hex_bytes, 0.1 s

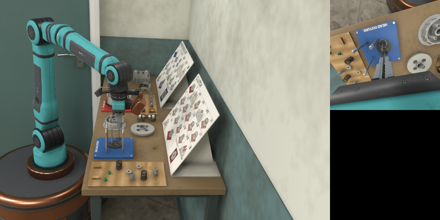R -145 674 1227, 0 100 0, -8 0 100, 3. Camera 776, 3 44 90, 100 -7 0

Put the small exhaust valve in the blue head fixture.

7FF7FB83080B8027F1FFF
